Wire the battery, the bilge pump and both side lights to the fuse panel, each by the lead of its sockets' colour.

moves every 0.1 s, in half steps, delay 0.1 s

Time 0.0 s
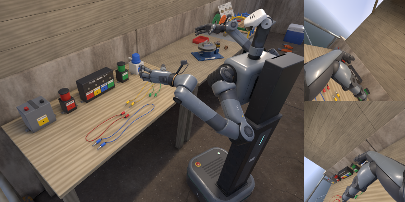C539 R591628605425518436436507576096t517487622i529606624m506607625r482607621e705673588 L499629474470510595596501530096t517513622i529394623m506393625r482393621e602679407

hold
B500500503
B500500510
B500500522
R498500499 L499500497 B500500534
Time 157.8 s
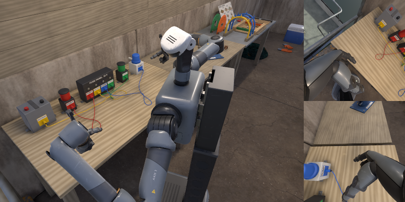C539 R510684605431571512568558545071t517487622i529605624m506544575r487540567e594623533 L435671396539552576567427516048t517498624i528410625m506456575r487460566e493676318

hold
hold
hold
hold
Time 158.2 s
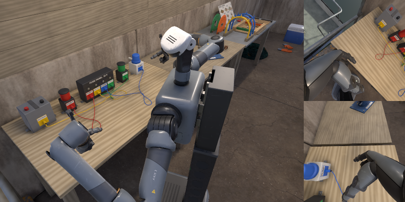C539 R510684605431571512568558545071t517487622i529605624m506544575r487540567e594623533 L435671396539552576567427516048t517498624i528410625m506456575r487460566e493676318

hold
hold
hold
hold
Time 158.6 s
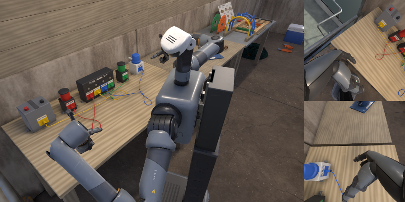C539 R510684605431571512568558545071t517487622i529605624m506544575r487540567e594623533 L435671396539552576567427516048t517498624i528410625m506456575r487460566e493676318

done
